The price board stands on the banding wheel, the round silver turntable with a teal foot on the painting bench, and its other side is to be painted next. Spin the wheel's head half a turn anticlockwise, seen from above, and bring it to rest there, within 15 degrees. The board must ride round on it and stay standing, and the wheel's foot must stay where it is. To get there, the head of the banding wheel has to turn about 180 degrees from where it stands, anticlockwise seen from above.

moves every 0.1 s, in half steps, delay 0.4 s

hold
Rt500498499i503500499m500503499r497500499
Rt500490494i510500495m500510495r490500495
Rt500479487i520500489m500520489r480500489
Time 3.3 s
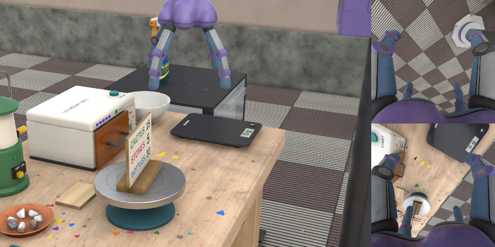C522 R501586539500600500576500435195t500390679i609500679m500609679r391500679 L729586494500600500402500521195t500610679i610500679m500390679r390500679

Rt500477483i524500485m500524485r476500485
Rt500482486i520500487m500520487r480500487
hold
Rt500497497
Rt500500499
hold
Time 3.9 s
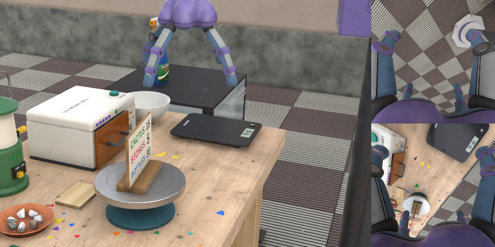C522 R501586539500600500576500435195t500371667i627500670m500627670r373500670 L729586494500600500402500521195t500610679i610500679m500390679r390500679

R510500490494504494500
R527500474488508484500
R536502465483512480500
R536498465483512480500
R535498467485510479500
R526498472488508481500
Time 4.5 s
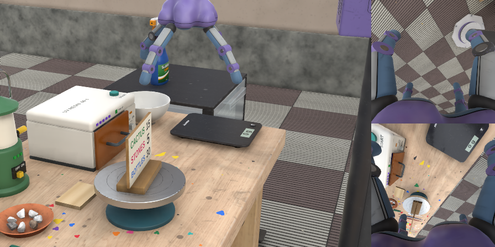C522 R501585539500600500576499435195t500363659i638500662m500638662r362500662 L729586494500600500402500521195t500610679i610500679m500390679r390500679

R522498479492508486500
R519498482493506487500
R519498482493506487500
R519498482495506489500
R523498478495506486500
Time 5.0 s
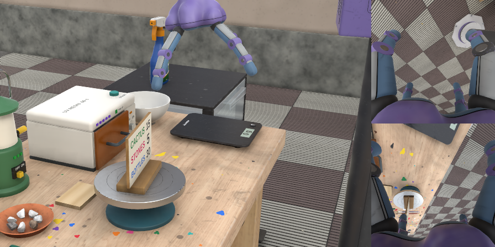C522 R512585530519597484566476429195t500363659i638500662m500638662r362500662 L729586494500600500402500521195t500610679i610500679m500390679r390500679

R530498468495510477500
R535498461495512472500
R533500457496512473500
R531502454500512475500
R525506448503514475500
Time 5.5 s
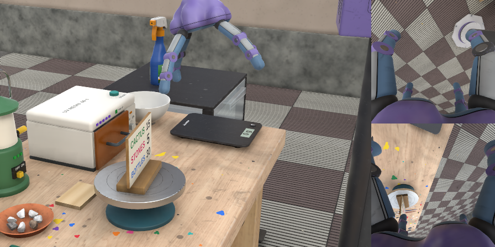C522 R517584525529593478558464427195t500363659i638500662m500638662r362500662 L729586494500600500402500521195t500610679i610500679m500390679r390500679

R521508441505516476500
R518510432508518476500
R517512423510520476500
R519514413512522478500
R520514403515522480500
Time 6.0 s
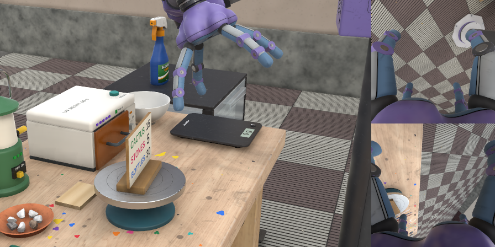C522 R526584514547584472540452422195t500363659i638500662m500638662r362500662 L729586494500600500402500521195t500610679i610500679m500390679r390500679

R522516404514522483500
R521514416512520489500
R514510439509514494500
R505504470
hold
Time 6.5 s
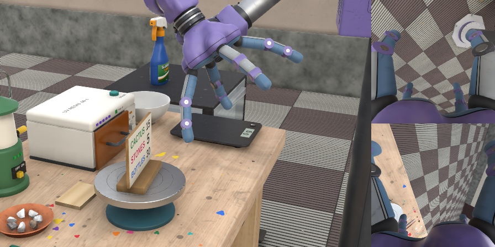C522 R531586493560574470514453413195t500363659i638500662m500638662r362500662 L729585494500600500402500521195t500610679i610500679m500390679r390500679

R496500501499502501500
hold
hold
hold
hold
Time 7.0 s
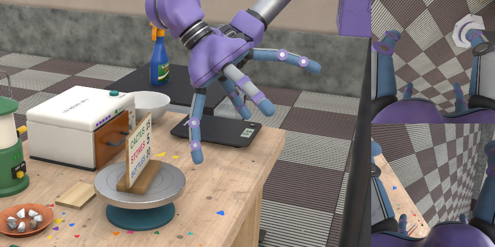C522 R535589477562572469500460408195t500363659i638500662m500638662r362500662 L729586494500600500402500521195t500610679i610500679m500390679r390500679

hold
R499500501
hold
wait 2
R489506503
R476514507
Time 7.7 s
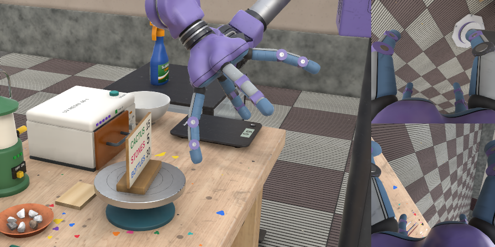C522 R535589477562572468500460408195t500363659i638500662m500638662r362500662 L729586494500600500402500521195t500610679i610500679m500390679r390500679

R466526511
R463536511
R469542508
R480540505
R491534503
